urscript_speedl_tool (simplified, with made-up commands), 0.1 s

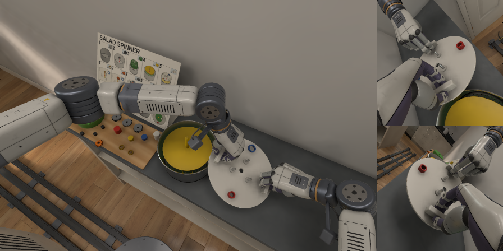R 234 639 196, -22 94 25, -84 -31 45, 8, tips 15 35 124, 23 58 125, 7 57 125, -10 43 56, -22 42 51. L 89 584 278, -19 97 15, -85 -24 48, 8, tips 16 -34 123, 23 -57 125, 7 -57 125, -10 -42 56, -22 -42 51. Base. Camera 753, -2 83 55, 100 2 0

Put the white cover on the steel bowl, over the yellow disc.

right: speedl(in_tool([-0.013, 0.040, -0.093, 0.35, 0.09, -0.01]), a=5)
right: rq_move(255)
right: set_thumb([0.000, 0.000, 0.000])
right: set_index([0.000, 0.000, 0.000])
right: set_middle([0.000, 0.000, 0.000])
right: set_ring([0.000, 0.000, 0.000])
right: set_little([0.000, 0.000, 0.000])
left: speedl(in_tool([-0.004, 0.043, -0.041, 0.35, 0.01, -0.01]), a=5)
left: rq_move(255)
left: set_thumb([0.000, 0.000, 0.000])
left: set_index([0.000, 0.000, 0.000])
left: set_middle([0.000, 0.000, 0.000])
left: set_ring([0.000, 0.000, 0.000])
left: set_little([0.000, 0.000, 0.000])
set_base([0.000, 0.000, 0.00])
